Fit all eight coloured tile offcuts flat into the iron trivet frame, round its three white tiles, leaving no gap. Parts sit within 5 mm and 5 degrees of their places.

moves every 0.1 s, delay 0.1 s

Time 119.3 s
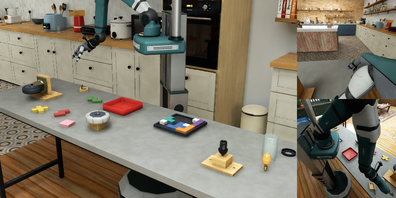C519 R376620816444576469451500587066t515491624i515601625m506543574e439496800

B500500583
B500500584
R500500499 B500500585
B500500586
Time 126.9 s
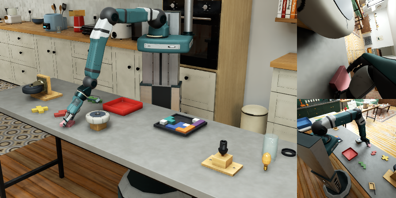C519 R395670666453587513474500403036t516511624i515579625m506544566e450541711

R507476511t501520498i502480497m500501498
R518470524500501500500m500501498
R530469536
R541472539
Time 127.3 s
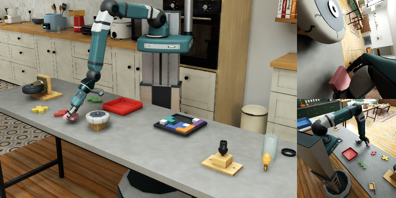C519 R403658675452587513473500404036t516511625i516579625m506545564e451526714

R548475536500499500500
R555478528500496500500
R559480520501494500500
R562484512501491499500
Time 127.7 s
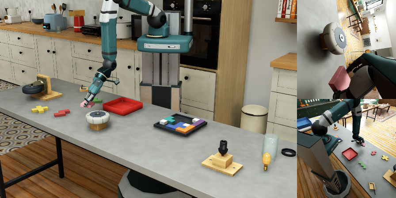C519 R426648687451587510478500402036t516511625i516579625m506545563e458513715

R565487506500489499500
R566491501500487499500
R567495497500485499500
R567500493500483499500
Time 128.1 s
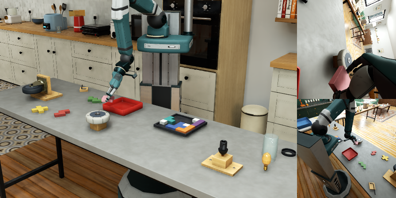C519 R453644689451587502496500400036t516511625i516579625m506545563e470509707

R568503491500481499500
R568507490500480499500
R568510490500480499500
R568512490500479499500
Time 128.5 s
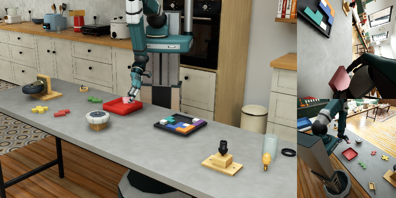C519 R481646685453587488524500403036t516511625i516579625m506545563e488513695

R567513490500479499500
R568515491500479499500
R568515493500479499500
R569514495500479499500
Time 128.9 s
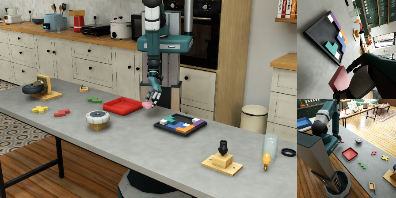C519 R508652681459588475552500415036t516511625i516579625m506545563e511520688

R567514497500479499500
R561514500500482499500
R552513502501485499500
R538514502501489499500
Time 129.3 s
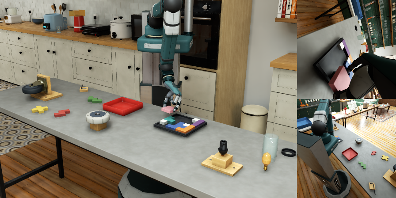C519 R533658680467588466573501431036t516511625i516579625m506545563e533525689

R524514502500493499500
R512510502
hold
hold
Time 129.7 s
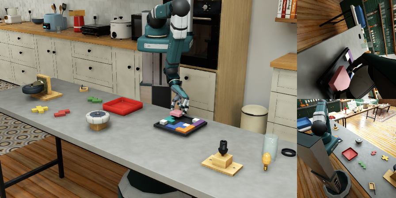C519 R539662680470588464577500436036t516511625i516579625m506545563e539529689

hold
R502500499501501499500
R503501498502502498500
hold
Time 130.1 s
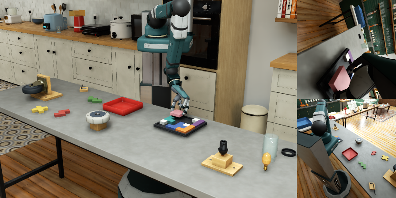C519 R540662680471589465576500435036t516511625i516579625m506545563e539529690

hold
R500501500
R500503500
R500504500
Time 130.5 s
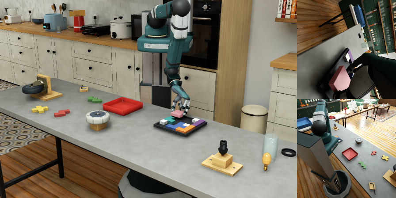C519 R540663680471589466576500435036t516511625i516579625m506545563e539530689

R500504500
R499504500
R499504501499499501500
R499504501
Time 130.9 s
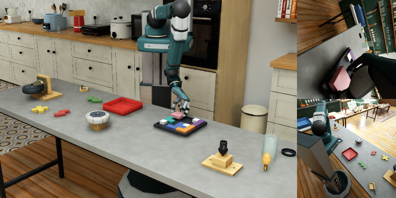C519 R540665680471589465576500435036t516511625i516579625m506545563e539532689

R500503501
R500501501500499500500
R500501501t502516498i501486498
Rt501505500i501495500
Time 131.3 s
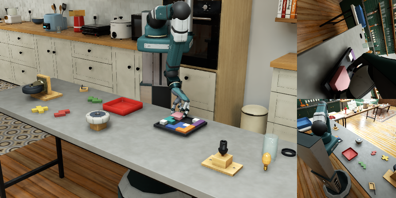C519 R540666680470589465577500436036t515511625i515579625m506545563e540533689

R500501501500500500500t500499500i500501500
Rt500497500i500503500
Rt500495500i500504500
Rt500493500i500508500m500499505
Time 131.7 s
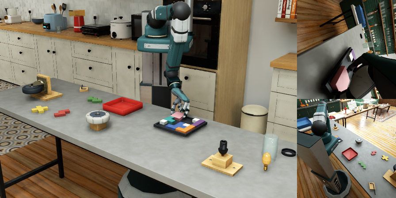C519 R540666680470589465577500436041t515508625i515582626m506545563e540533689

Rt500497500i500506500m500500506
Rm500500506
Rt500502500m500500505
Rm500499504
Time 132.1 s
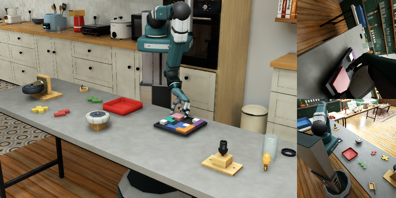C519 R540666680470589465577500436046t515505625i515588626m506545570e540533689

Rt500501500m500499504
hold
hold
R494490500500502500500t500487500i500513500
R486481501501505499500t500482499i500516499
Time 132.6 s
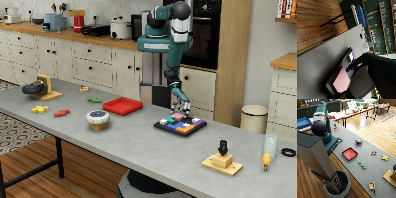C519 R540666680470589465576500436046t515505625i515589626m506544574e539532689

R468481503502512498500i500514498
R450485505503519497500
R439489506503524497500
R434492507502526497500
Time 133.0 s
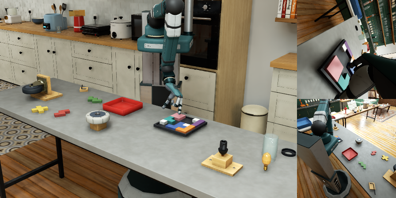C519 R524658682467591474561500421070t515489623i515604624m506544574e522525687

R433493508502527497500
R432494509502528496500
R431496509501528496500
R430497510501528496500
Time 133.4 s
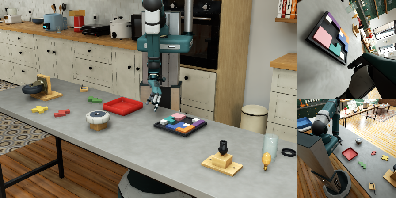C519 R496656686466594491525500403070t515488623i515604624m506544574e495521690

R430497511501527497500
R430497512500526497500
R430498513500526497500
R430499513499525497500
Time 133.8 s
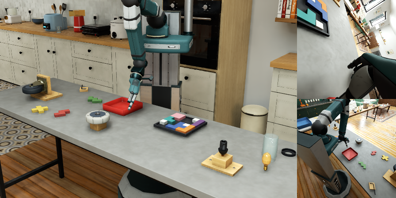C519 R468655691471595504486500401071t515488623i515604624m506544574e472517701

R430499513499523497500
R431500514499521498500
R430500515499520498500
R431501516499519498500
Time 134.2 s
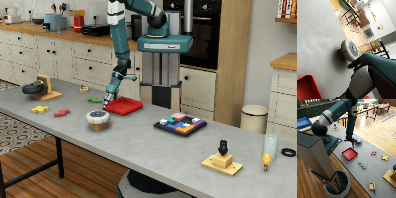C519 R440655696478597511454500411070t515488623i515604624m506544574e456514715

R431501517499517498500
R432502517499516499500
R432503517498515499500
R432503517498514499500
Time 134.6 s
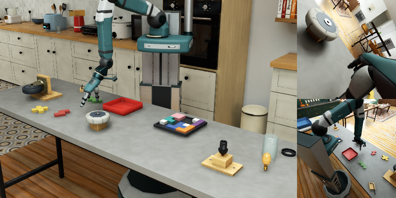C519 R412655702485598514433500426070t515488623i515604624m506544574e446517727

R433503517499512499500
R433503517499511499500
R434504518499511500500
R434504517498510500500
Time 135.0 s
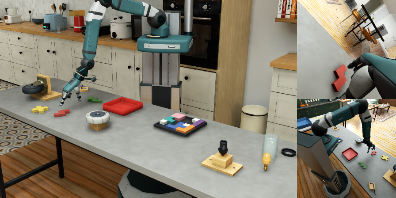C519 R384657709490598515421501439070t515488623i515604624m506544574e438524736

R434504516498509500500
R436504516499508500500
R443505514499507500500
R453507511499505501500
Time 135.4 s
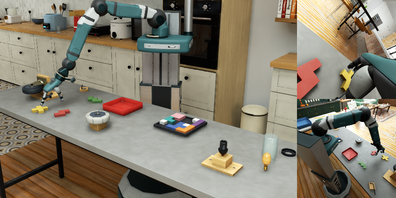C519 R356659716493599514413501450070t515488623i515604624m506544574e433537743

R467510507499504501500
R479511504
R490508502
hold
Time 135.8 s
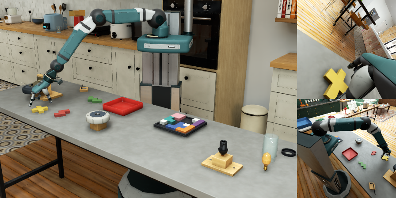C519 R344663719494599514411501455070t515488623i515604624m506544574e431548745

hold
hold
hold
hold
hold
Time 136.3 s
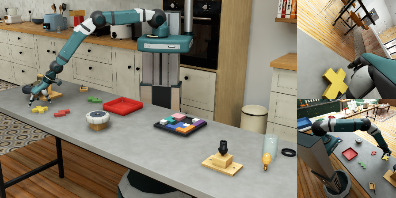C519 R343663719493599513411500454071t515488623i515604624m506544574e431548745

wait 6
R500505499
R500509499
R501512499
R501512500t500510502i500493501
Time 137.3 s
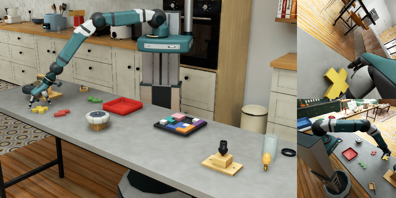C519 R344667718493599513411500454071t515488623i515604624m506544574e431552745

R500509500t500518502i500487501
R500506500
Rt500506501i500499500
Ri501499501m500500499
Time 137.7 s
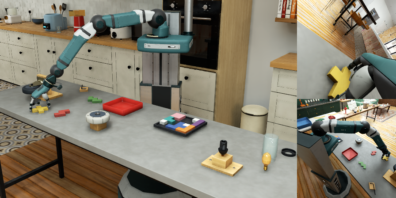C519 R344669718493599513411500454058t514497624i515597625m506544574e431554745

Rt501511502i501491503m500500497
Rt501516502i501485503
Rm500500497
Rt501517501i500485502m500500497
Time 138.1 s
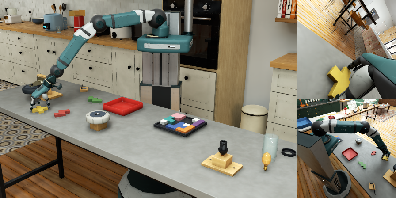C519 R344669718493599513411500454058t515497625i515597626m506544570e431554745

Rm500500497
Rm500500497
Rm500500497
hold
R500502500502497501500t501513501i500490502m500500497
R501502499506491503500t501511501i500493501m500500497
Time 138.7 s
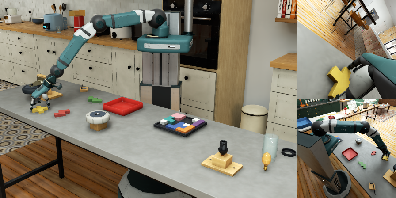C519 R344669718492599514412500453058t515498625i514597626m506544566e431554745

R502502499510486506500t501509501i501494501
R502503498512483508500t499506501i501495501m500501498
R503503498512482509500i502496501m500501499
R504503499512483510500t498507501i501498501m500500501
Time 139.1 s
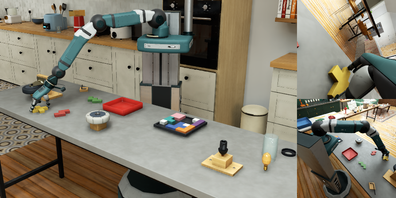C519 R343669718476594526425499434059t516496624i514596626m506545563e431553743

R504503499511484510500t499507501i502499501
R504503499510487509500m500500502
R503503500507491507500t499505501m500500502
Rt500503500m500500502
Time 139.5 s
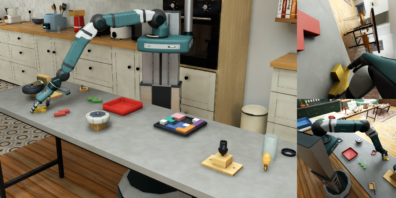C519 R344669718459585532439500421059t515498625i515599626m506544565e432553742

hold
Rm500500502
Ri501497501
Rt500507501i501491502
Rt500514502i501484503m500500499
R505496499t501518501i501479503m500500498
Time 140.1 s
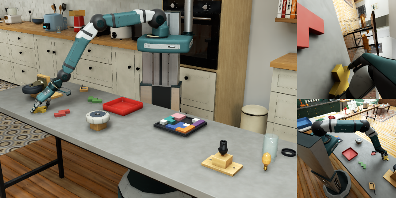C519 R344670718458585532439500421058t514498625i515598626m506544567e432553742

R513487496500498500500t501518501m500500497
R527479492500497500500m500500497
R544477489500496500500t500519501
R556480486500494500500m500501498
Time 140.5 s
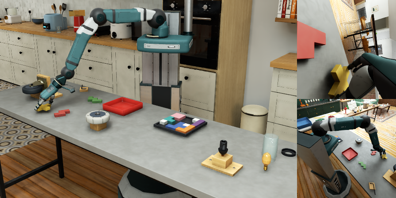C519 R356663715456585530442499418057t515498625i515597626m506544564e433539739

R561484485500493499500
R563487484500493499500
R565490484500492499500
R565492484500492499500
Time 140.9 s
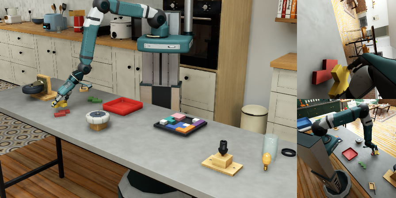C519 R383657708454585525452500413058t515498625i515597626m506545563e440525732

R565494484500491499500
R566495484500490499500
R566496484500489500500
R566497484500488500500
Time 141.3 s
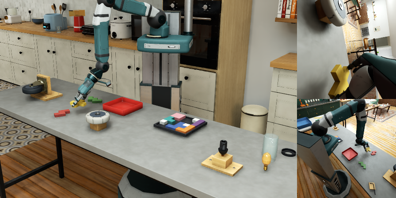C519 R410655701451585518465500406058t515498625i515597626m506545563e447520723

R566497483500487499500
R566497483500486499500t501519501
R566498483500485500500
R567499483500484500500
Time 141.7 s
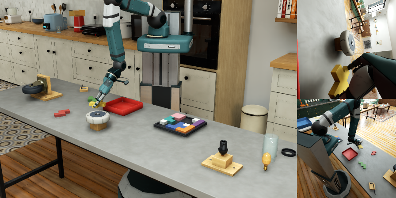C519 R438653695448585508485500401058t515498625i515597626m506545563e458519711

R567500483500483499500
R567500483500482499500
R567500483499481499500
R567500482499480500500
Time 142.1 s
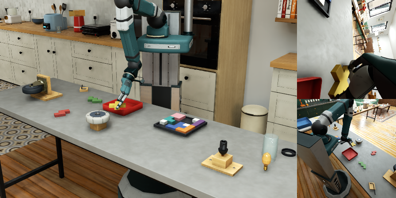C519 R466653688449586495511500401058t515498625i515597626m506545563e475521698

R568500482500479500500
R568501482500478499500
R568502483500479499500
R567503482500479499500
